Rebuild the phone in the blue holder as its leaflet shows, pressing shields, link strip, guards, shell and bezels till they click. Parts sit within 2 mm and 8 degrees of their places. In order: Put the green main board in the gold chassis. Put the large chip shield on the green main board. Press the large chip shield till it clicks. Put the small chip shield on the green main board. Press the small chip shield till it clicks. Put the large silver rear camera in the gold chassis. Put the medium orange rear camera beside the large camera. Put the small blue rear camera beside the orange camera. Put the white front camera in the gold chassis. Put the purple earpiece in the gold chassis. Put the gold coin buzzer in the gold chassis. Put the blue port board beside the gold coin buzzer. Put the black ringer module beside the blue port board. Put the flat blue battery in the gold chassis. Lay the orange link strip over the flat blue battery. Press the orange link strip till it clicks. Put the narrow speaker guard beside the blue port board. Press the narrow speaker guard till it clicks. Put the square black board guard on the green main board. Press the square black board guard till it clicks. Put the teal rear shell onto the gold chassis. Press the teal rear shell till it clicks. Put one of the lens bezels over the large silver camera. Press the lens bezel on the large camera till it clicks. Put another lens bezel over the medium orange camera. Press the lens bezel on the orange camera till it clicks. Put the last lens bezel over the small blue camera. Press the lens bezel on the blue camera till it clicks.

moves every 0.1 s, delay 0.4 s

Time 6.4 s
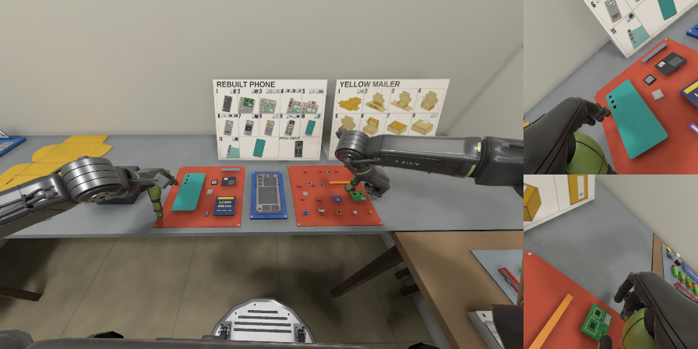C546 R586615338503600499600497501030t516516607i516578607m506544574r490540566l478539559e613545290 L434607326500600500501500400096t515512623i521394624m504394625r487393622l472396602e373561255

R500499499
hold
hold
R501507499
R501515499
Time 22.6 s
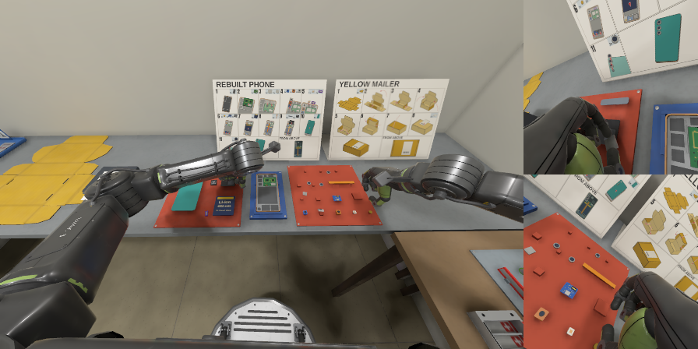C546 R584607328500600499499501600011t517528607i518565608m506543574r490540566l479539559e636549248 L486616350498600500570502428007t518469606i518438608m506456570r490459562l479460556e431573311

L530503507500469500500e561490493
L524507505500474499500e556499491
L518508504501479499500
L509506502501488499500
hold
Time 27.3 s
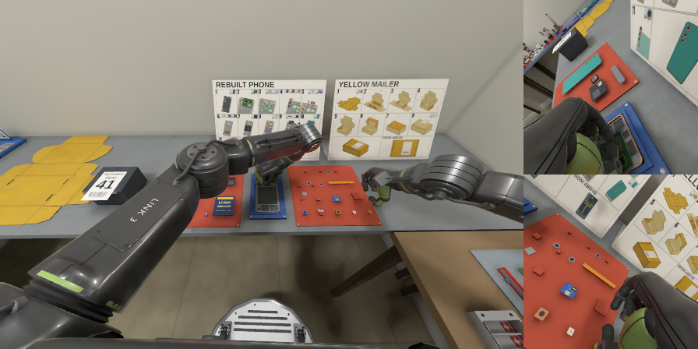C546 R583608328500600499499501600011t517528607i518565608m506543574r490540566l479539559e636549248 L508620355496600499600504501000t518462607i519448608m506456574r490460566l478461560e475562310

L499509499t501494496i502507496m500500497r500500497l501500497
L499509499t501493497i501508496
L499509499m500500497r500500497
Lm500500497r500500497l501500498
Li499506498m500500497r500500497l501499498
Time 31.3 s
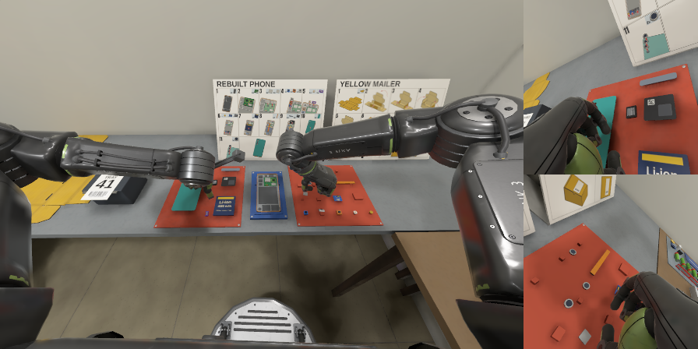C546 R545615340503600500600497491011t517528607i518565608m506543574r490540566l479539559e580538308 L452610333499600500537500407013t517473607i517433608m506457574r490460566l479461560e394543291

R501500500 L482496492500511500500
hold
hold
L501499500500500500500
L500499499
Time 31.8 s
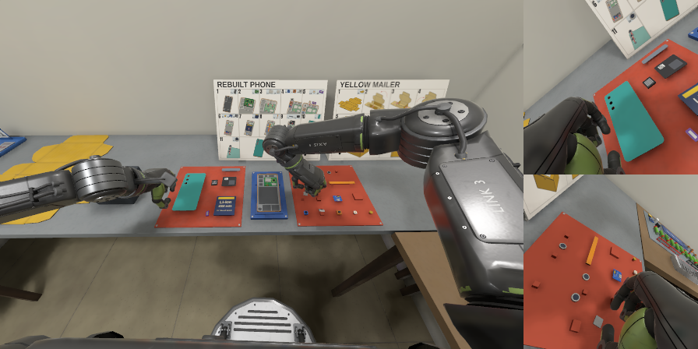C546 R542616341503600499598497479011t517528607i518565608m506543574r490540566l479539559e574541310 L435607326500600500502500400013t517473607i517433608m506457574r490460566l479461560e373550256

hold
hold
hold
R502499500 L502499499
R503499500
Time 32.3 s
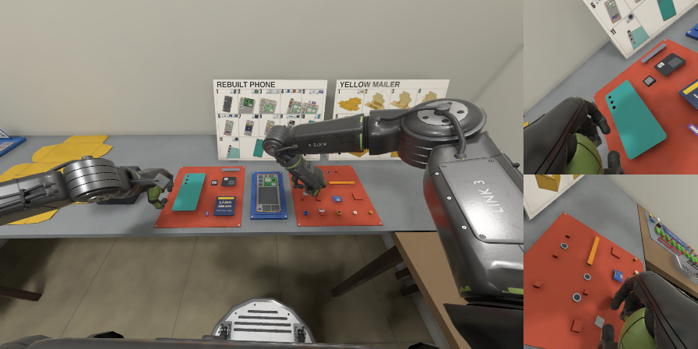C546 R542616341503600499598497479011t517528607i518565608m506543574r490540566l479539559e574541310 L434607326500600500501500400013t517473607i517433608m506457574r490460566l479461560e373550256

hold
L501499499
hold
hold
R501508499
R500516499
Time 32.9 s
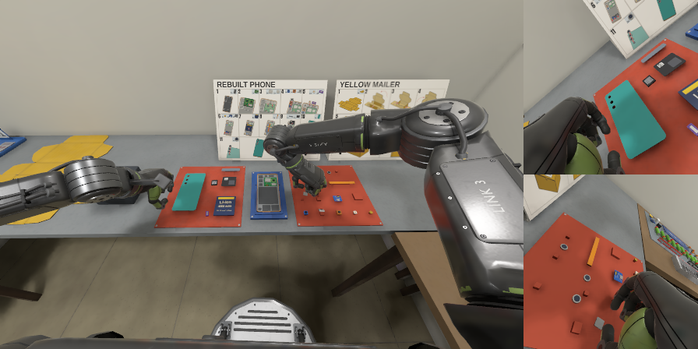C546 R542616341503600499598497479011t517528607i518565608m506543574r490540566l479539559e574541310 L435607326500600500501500400013t517473607i517433608m506457574r490460566l479461560e373550256

R500517499
R501512499
R501508499
R501504499
hold
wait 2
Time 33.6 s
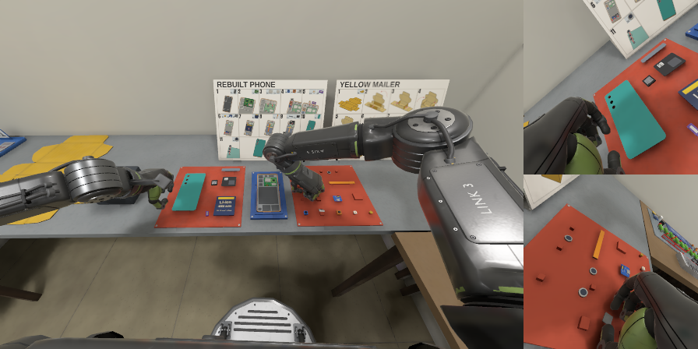C546 R542624341503600499598497479011t517529607i518565608m506543574r490540566l479539559e573545311 L435607326500600500501500400013t517473607i517433608m506457574r490460566l479461560e373550256

Rt500505500i500495500
R501502499
Ri500495500
R501501498i501495500
hold
Rt500497500i500496500
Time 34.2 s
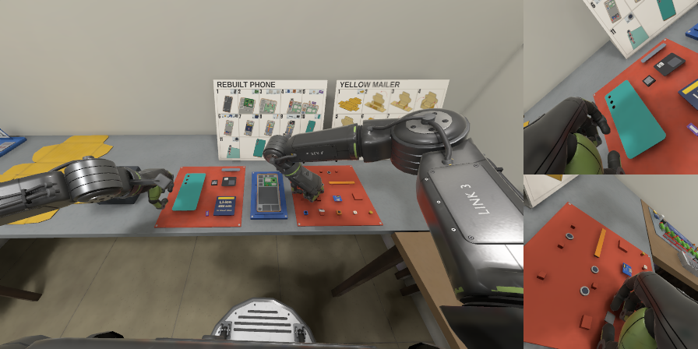C546 R542624342503600500598497479006t517532606i518562608m506543574r490540566l479539559e573545311 L435607326500600500501500400013t517473607i517433608m506457574r490460566l479461560e373550256

Rt500499499i500499499
Rt500501499i500498499m500500497r500500498l500500498
Ri500500499r500500497
Rt501503500i500498500m500500497l500500497
R501501499m500500497r500500497
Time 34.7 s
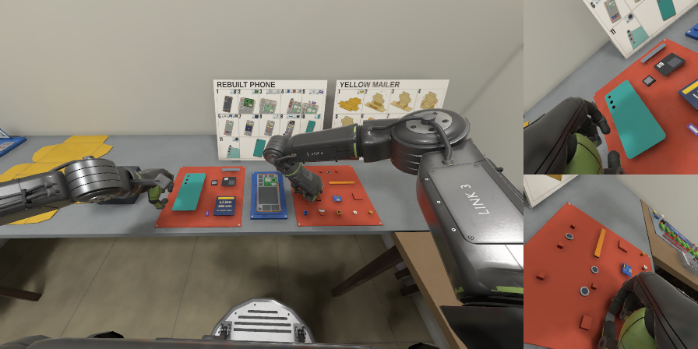C546 R542624341503600500598497479004t517532606i518557607m506543574r490540566l479539559e573545311 L435607326500600500501500400013t517473607i517433608m506457574r490460566l479461560e373550256

Rm500500497r500500497l501501498
Rm500500497l501501498
hold
Ri501497499m500501498r499501499l500500498
hold
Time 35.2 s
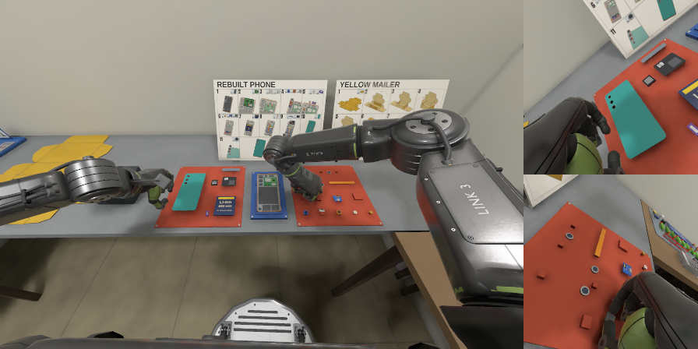C546 R542624342503600500598497479002t518533606i518558607m506543569r490540562l479540556e573545311 L435607326500600500501500400013t517473607i517433608m506457574r490460566l479461560e373550256

hold
R501497499t500501499i500497499r500501499
R501494499i500498499m500500501r500501500
R501491499l500500501
R500488499500499501500t499500499m500500502r500500501
R497486501500493500500t499500500i500498499r500500501
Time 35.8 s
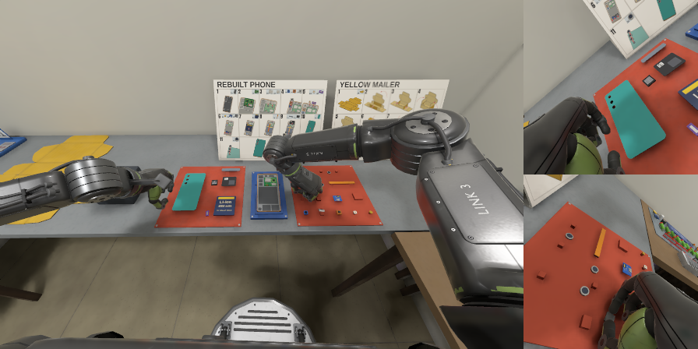C546 R542624341503600500598497479003t518534606i519558607m506544566r490541560l479540554e573545311 L435607327500600500501500400013t517473607i517433608m506457574r490460566l479461560e373550256

R493485504500485500500r500500501l501500501
R487488506500476500500m500500501r500500501
R484491508500469500500l501500501
R484495508500467500500m500500501r500500501
R484498509500466500500
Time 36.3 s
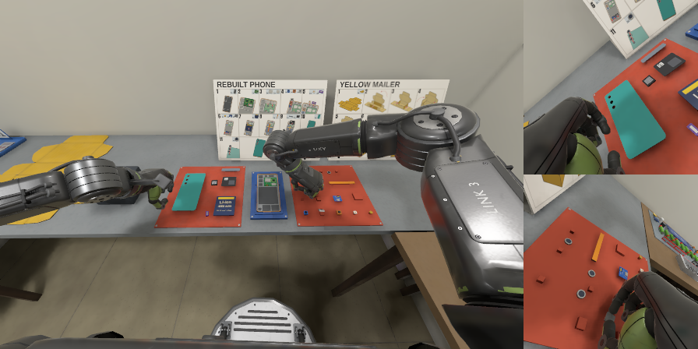C546 R541619342503600499599497486003t518533606i518558607m506544568r490541560l478540554e573541310 L435607326500600500501500400013t517473607i517433608m506457574r490460566l479461560e373550256

R484499509500466500500m500500501
R483499509501466501500
R483499509501467501500
R484499508500467500500
R484499508500467500500
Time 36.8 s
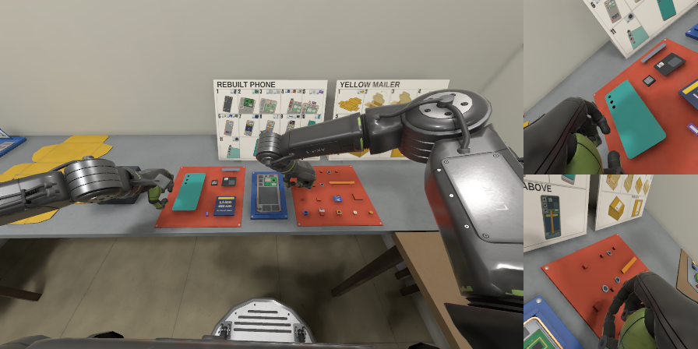C546 R532616347503600500590497543003t517533606i518558607m506544569r490541562l479540556e572537309 L435607326500600500501500400013t517473607i517433608m506457574r490460566l479461560e373550256

R484499509500466501500
R484501509500467501500e510497497
R484504508500468501500
R486507507501473501500
R491510505501480501500
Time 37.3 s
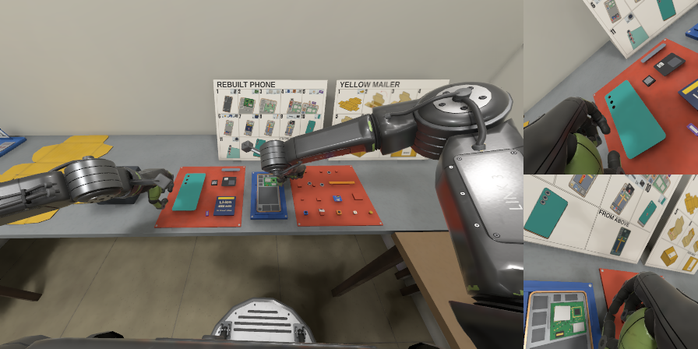C546 R523616352502600501548498588003t517533606i518558607m506544569r490541562l479540556e577534308 L435607326500600500501500400013t517473607i517433608m506457574r490460566l479461560e373550256

R496507502500489500500
hold
hold
R501501499501500501500
R501503500
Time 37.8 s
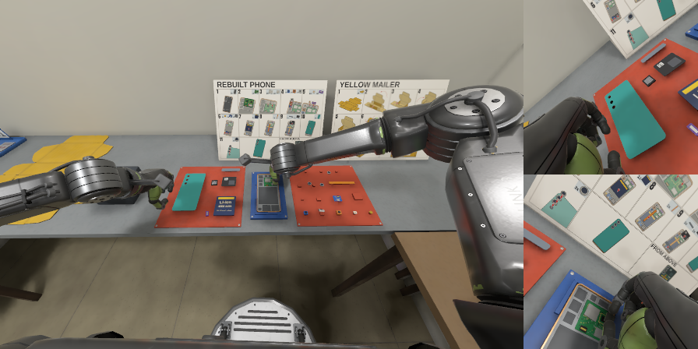C546 R516620356500600502501498600003t517533606i518558607m506544569r490541562l479540556e580536308 L435608326500600500501500400013t517473607i517433608m506457574r490460566l479461560e373550256

R501503500500500501500
hold
hold
hold
Ri500499500
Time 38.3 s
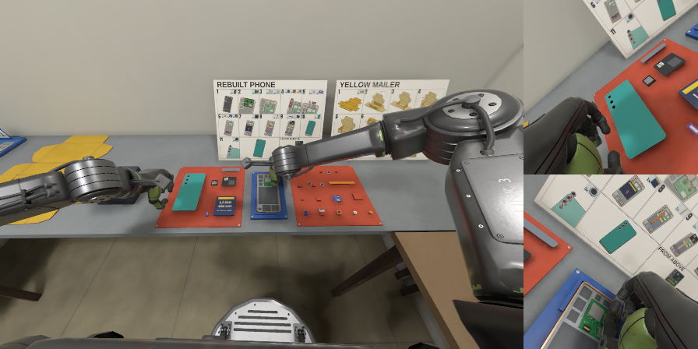C546 R515621356500600502500498600003t517533606i518558607m506544569r490541562l479540556e580537308 L435607326500600500501500400013t517473607i517433608m506457574r490460566l479461560e373550256

Ri500499500
Rt500498500i500502500
Rt500497500i500503500
Ri499504500
Rt500499500i499503500m500500502r500500502l500500502
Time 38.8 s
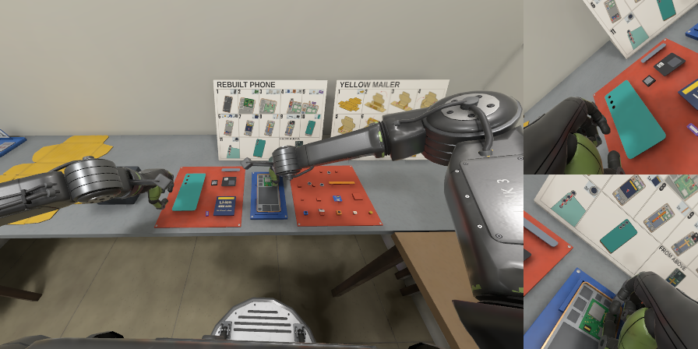C546 R515621356500600502500498600003t517533606i518558608m506544569r490541562l479540556e580537308 L435607326500600500501500400013t517473607i517433608m506457574r490460566l479461560e373550256

Rl500499502
Ri500501500m500500502r500500502l500499503
R501498499m500500502r500500502
R501496499m500500502
R501493499m500500502r500499501l500500501
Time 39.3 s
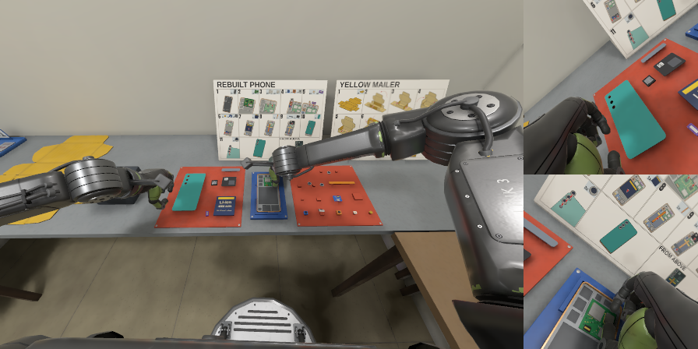C546 R515621357500600502500498600008t517531606i518562608m506544571r490541564l479540557e580537308 L435607326500600500501500400013t517473607i517433608m506457574r490460566l479461560e373550256

R500491499r500499501
R500492499
Rm500500501
R501498499
hold
hold
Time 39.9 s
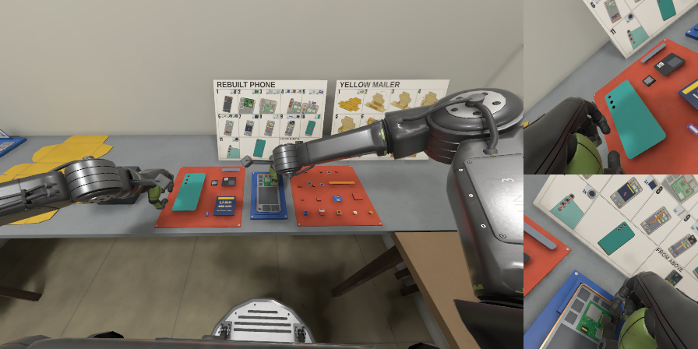C546 R515619357500600502500498600008t517531606i518563608m506544574r490540566l478539559e581536307 L435607326500600500501500400013t517473607i517433608m506457574r490460566l479461560e373550256

R501500499501500500500t500505500i500495500
hold
R501501499i500495500
R501501499t500502500i501495500
R501501498i501495500
R501501498501500500500t500497500i501495500
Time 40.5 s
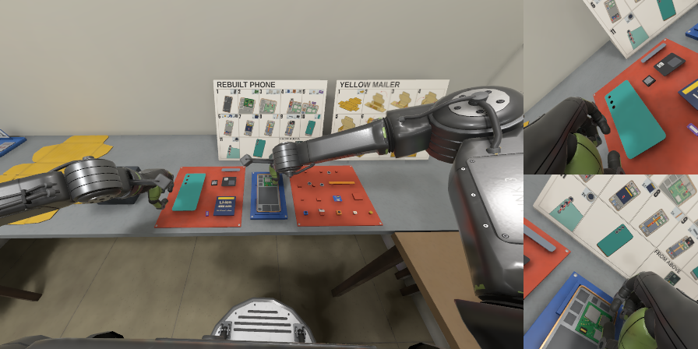C546 R515618357500600503500497600003t517534606i518559608m506544574r490540566l478539559e581536307 L435607326500600500501500400013t517473607i517433608m506457574r490460566l479461560e373550256

R501501499t500498500i500499500
Rt500502499i500497498m500500499r500500499l501500499
R501500499t500504500i500498499m499500500r500500501l501500500
R501502499t500505500i500498500
R501505499t500504501m500500501r500500501l500500501
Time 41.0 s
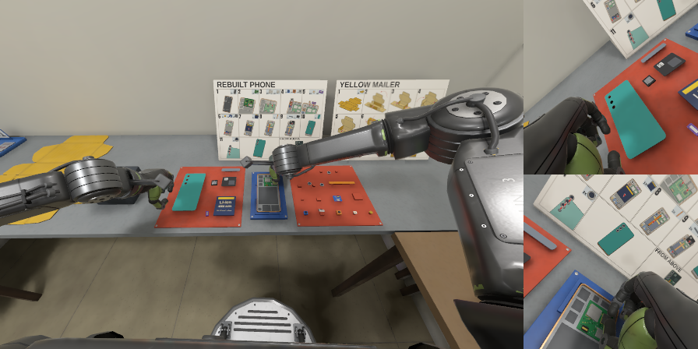C546 R515619356500600504500496600000t517534606i519553608m507544574r490540566l478539559e581536307 L435607326500600500501500400013t517473607i517433608m506457574r490460566l479461560e373550256

R501507499t500504500
R501507499t500504500i500499500
R501508499t500501499i500498499r500500499
R502508499t501503498i501495498m500500497r500500497l500500498
R502509499t501506496i501493496
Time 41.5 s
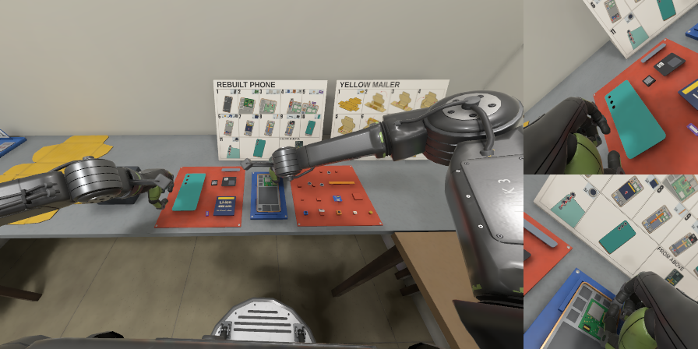C546 R515621357500600504500496600000t517539606i519552608m506543574r490540566l479539560e581538308 L435607326500600500501500400013t517473607i517433608m506457574r490460566l479461560e373550256

Rm500500497r500500497l501500497
Rm500500497r500500497l501501497
Rm500500497r500500497
Rm500500497r500500497l500500498
Rm500500498l500500498
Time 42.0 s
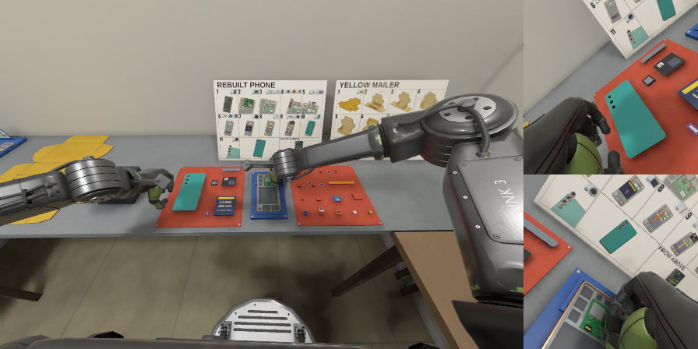C546 R515622357499600505500495600000t517540604i519551606m507544572r490540564l479539558e580538309 L435607327500600500501500400013t517473607i517433608m506457574r490460566l479461560e373550257

R502502498t501502500i500499500m499500500r499500500l501500500
R501497498t501494502i499509502m500499503r500500503l500500502
R501492499t500488503i498515502m500500505r500500504l500499504
R502488498500501500500t500488503i498514502m500500505r500499503l500499504
R507486494497507500500m500500502r500500502
R512487490493515500500t500497499m500500502r500500502
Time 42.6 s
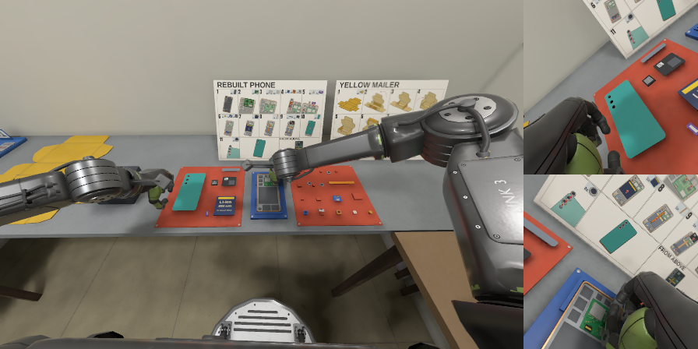C546 R516622357500600504500496600000t517540605i519551606m506544568r490540560l479540555e581538308 L435608327500600500501500400013t517473607i517433608m506457574r490460566l479461560e373550256

R517490486489523500500i500501500l500500501
R522494482487529498500r500501501
R524497480485532497500
R524499479484532495500e493497501
R524500479484531493500e492499502
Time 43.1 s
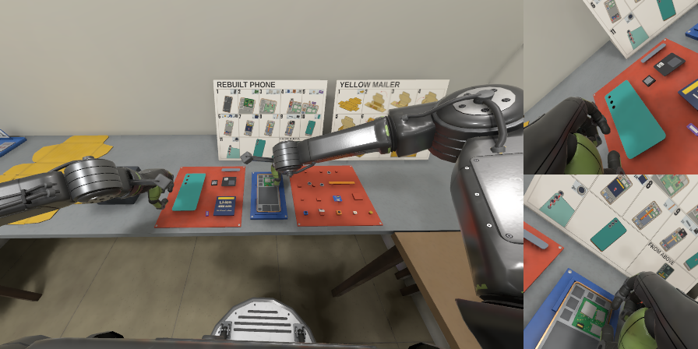C546 R519616353500600497515503599012t517528607i517566608m506543574r490540565l479539559e581534307 L435607326500600500501500400013t517473607i517433608m506457574r490460566l479461560e373550256

R524499480484530492500e492503503
R525500480484530490500e491506504
R525500480484530489500
R525499479483529487500
R525498479483528486500
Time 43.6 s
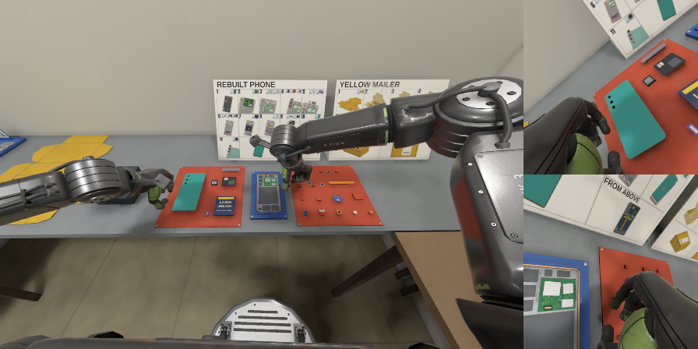C546 R531615342498595470567523570012t517527606i517566608m506543574r490540566l479539560e579533307 L435607326500600500501500400013t517473607i517433608m506457574r490460566l479461560e373550256

R524497480483526484500
R524498480483524484500
R520498483486520486500e494510503
R515498488490515489500e491502502
R508498493494508493500e490499502
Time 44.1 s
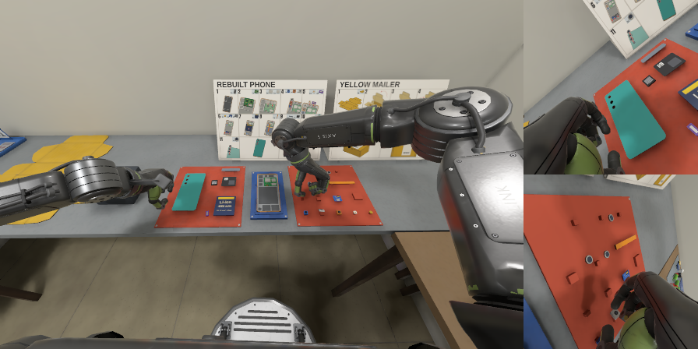C546 R544614330495583444597517517012t517527606i517566608m506543574r490540566l479539560e576538309 L435607326500600500501500400013t517473607i517433608m506457574r490460566l479461560e373550256

R503499497
hold
hold
hold
hold
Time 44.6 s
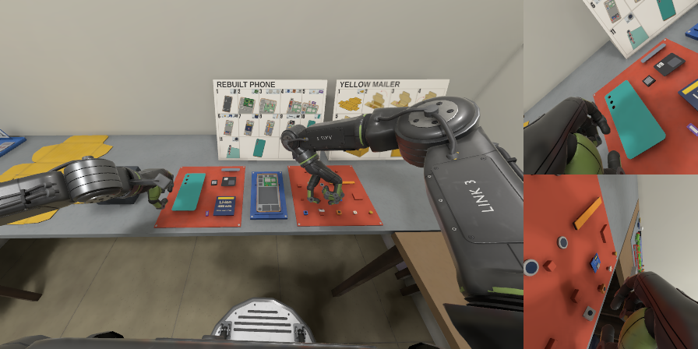C546 R551613323493572431599498488012t517527606i517566608m506543574r490540566l479539560e573540310 L435607326500600500501500400013t517473607i517433608m506457574r490460566l479461560e373550256

R501508499
R501516500499500499500
R501517500
R501513499
R501509499
R501505499
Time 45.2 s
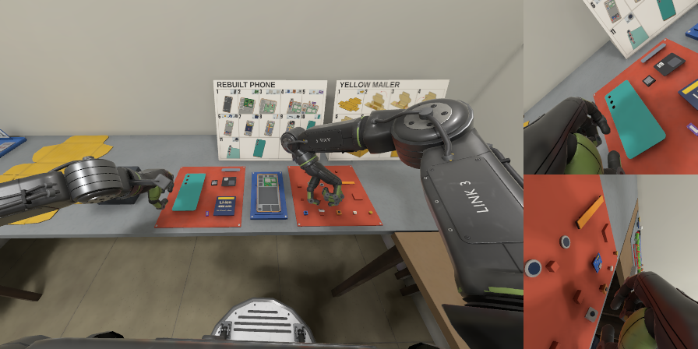C546 R552618323494571430599497489012t517527606i517566608m506543574r490540566l479539560e572543311 L435608326500600500501500400013t517473607i517433608m506457574r490460566l479461560e373550256

hold
hold
hold
Rt500505500i500494499
R500499500
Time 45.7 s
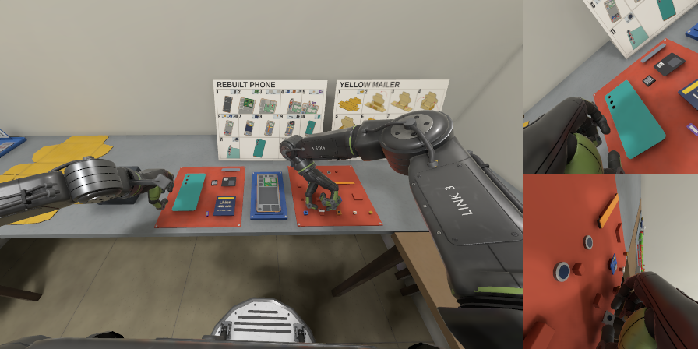C546 R552621323494571430599497489012t517527606i517566608m506543574r490540566l479539560e571547311 L435608326500600500501500400013t517473607i517433608m506457574r490460566l479461560e373550256

Ri501495500
Ri501495500
Rt500501500i501495500
Rt500502500i500495500
Rt500500499i500499499m500500499
Rt500501498m500500497r500500498l500501498
Rt501504498i501497498r500500497l501500497
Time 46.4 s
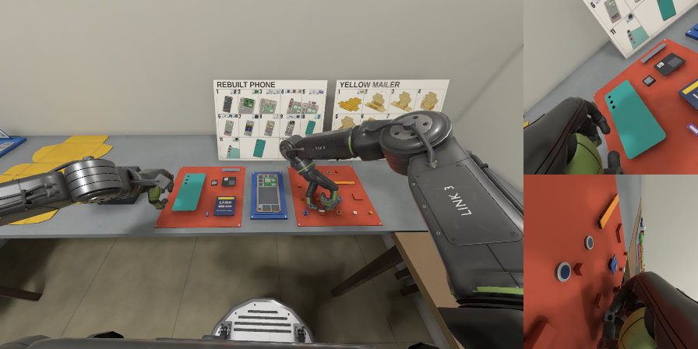C546 R552621324494571430599497489004t517532606i518560608m507543574r490540566l479539560e571547311 L435608326500600500501500400013t517473607i517433608m506457574r490460566l479461560e373550256

Rm500500497
Rt500503499m500500497r500500497l500500498
hold
R501499499
R501496499t500502499m500500499r499501499l500501499
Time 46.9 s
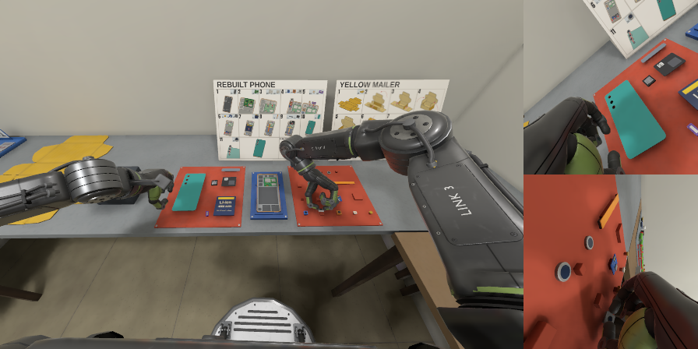C546 R551621324494571430599497489004t518532606i519559608m507543572r490540563l479539558e571547311 L435608326500600500501500400013t517473607i517433608m506457574r490460566l479461560e373550256

R501493499
R501491499
R499491500501499500500
R488490508506499500500
R475490517511498501500
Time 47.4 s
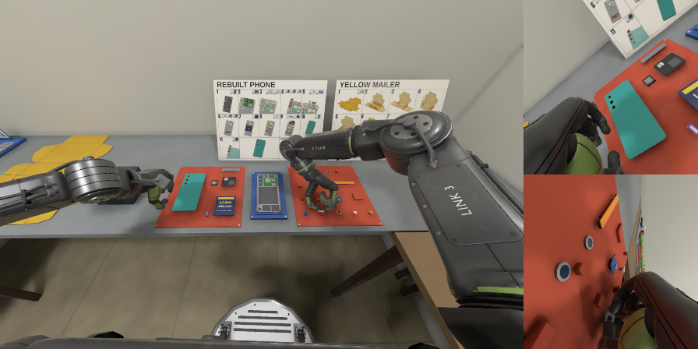C546 R552620324494571430599497489004t518532607i519559608m507543569r490541561l478540556e571546311 L435608326500600500501500400013t517473607i517433608m506457574r490460566l479461560e373550256

R461492526517496500500
R451494533521495500500
R446496536523495500500e456506500
R446497536524496499500e457518499
R446499536524496499500e454525496
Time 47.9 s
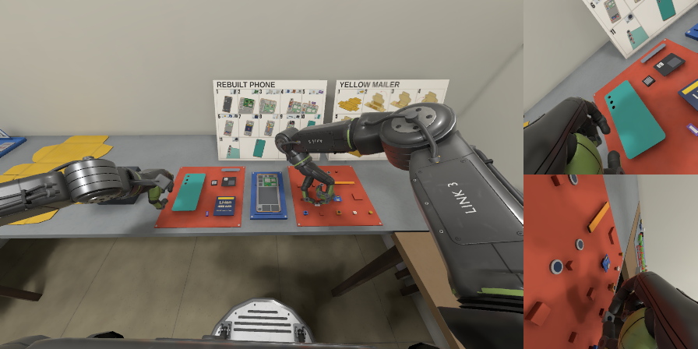C546 R541616331496581441600499492004t518532607i519559608m507543569r490541561l478540555e563542311 L434607326500600500501500400013t517473607i517433608m506457574r490460566l479461560e373550256

R448500535524496499500e450528492
R457505529520497499500e452528487 Le500499500
R469510521515498499500e457525484
R484508511509498499500e473516489
R496503503504499500500
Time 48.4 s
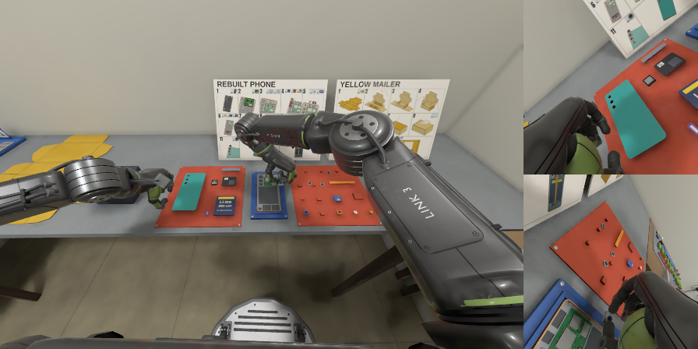C546 R515615350501597476600499499004t518532607i519559608m507543569r490541561l478540555e539551310 L435607326500600500501500400013t517473607i517433608m506457574r490460566l479461560e373550256

hold
hold
hold
hold
hold
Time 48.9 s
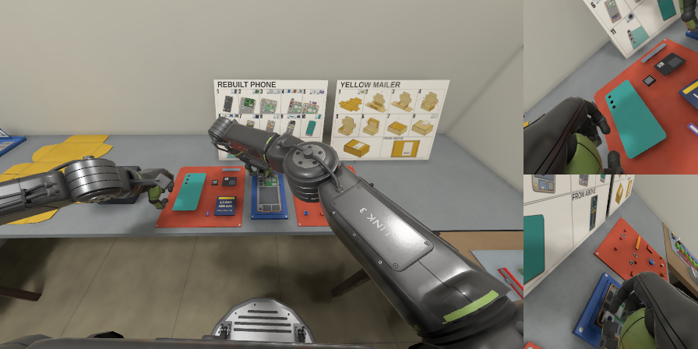C546 R504619359503600494600497502004t518532607i519559608m507543569r490541561l478540555e528558306 L435607326500600500501500400013t517473607i517433608m506457574r490460566l479461560e374549256

R501498498
hold
hold
R501499498
hold
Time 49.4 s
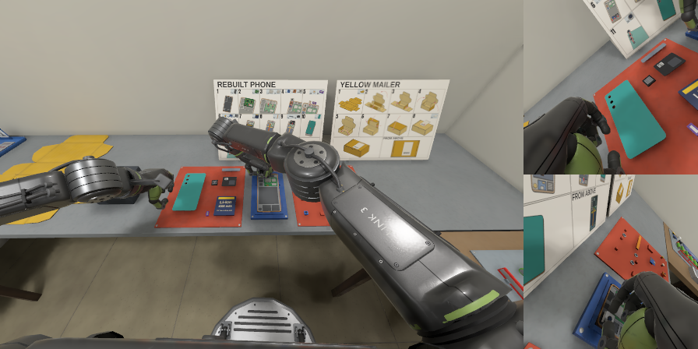C546 R504619359503600494600497502004t518532607i519559608m507543569r490541561l478540555e528558306 L435607326500600500501500400013t517473607i517433608m506457574r490460566l479461560e374549256

R501501499
R502504499
R501504498
hold
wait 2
R501499499
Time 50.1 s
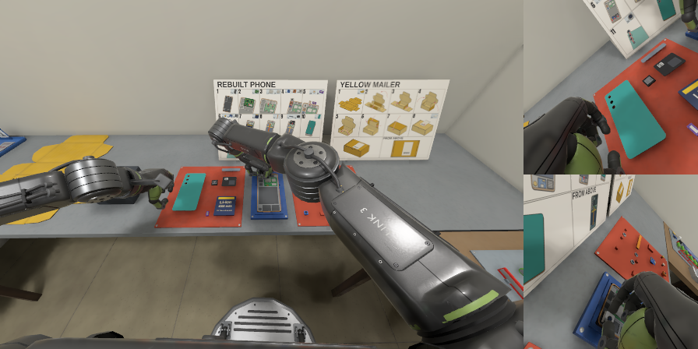C546 R504620359503600494600497502004t518532607i519559608m507543569r490541561l478540555e528559305 L435607326500600500501500400013t517473607i517433608m506457574r490460566l479461560e374549256

R502499499
hold
hold
hold
Rt500501499i500498499
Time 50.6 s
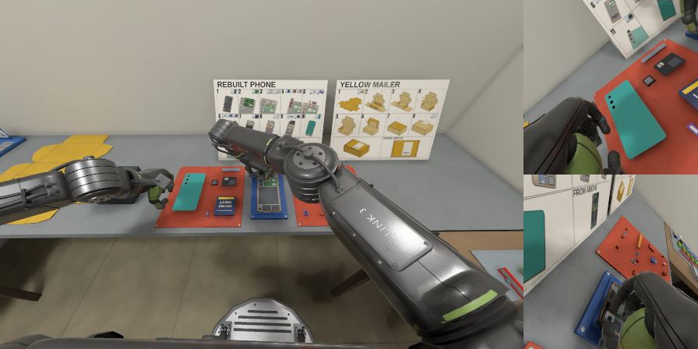C546 R504620359503600494600497502004t518532607i519559608m507543569r490541561l478540555e528559305 L435607326500600500501500400013t517473607i517433608m506457574r490460566l479461560e374549256

Rt501500500i500499500
Rt500498500i500502500
Rt500496501i500504500
Rt500496500i500505500
Rt499499500i499504500m500500503r500500502l500500502
hold
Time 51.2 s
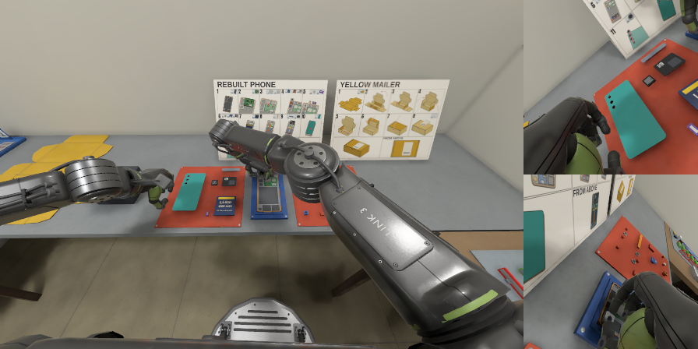C546 R504620359503600494600497502004t518532607i519559609m507543569r490541561l478540555e528559306 L435607326500600500501500400013t517473607i517433608m506457574r490460566l479461560e373549256

Rm500500504
R501498499i500500499r500500502l500500501
R501496499m500500502r500500502
R501493498r500500502l501500501e500502500
R501491498r500500502 Le500503500
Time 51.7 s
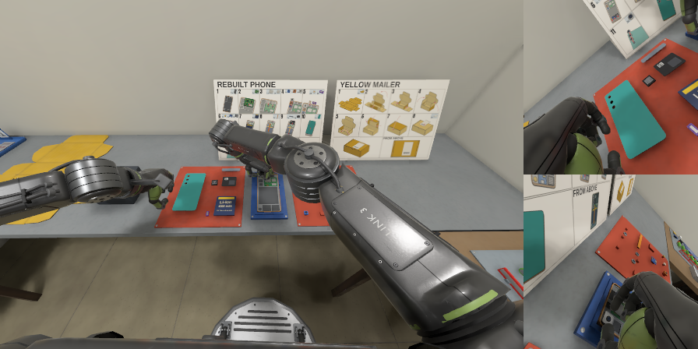C546 R504620359503600494600497502009t517529607i518564608m507543572r490541563l478540557e528559306 L435607326500600500501500400013t517473607i517433608m506457574r490460566l479461560e373549256

R502493499
Rr500499501l500499501
Rm500500501
R501499498
hold
